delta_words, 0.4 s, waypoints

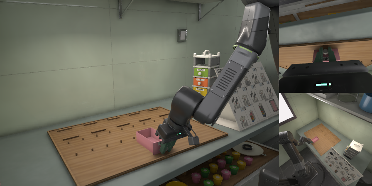R 84 383 724, -24 89 39, -85 0 -52, 17. Base. Camera 410, -1 24 97, 100 3 0

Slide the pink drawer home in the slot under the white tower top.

R up 20 away 2 tipaway 0 close 16 B500500500
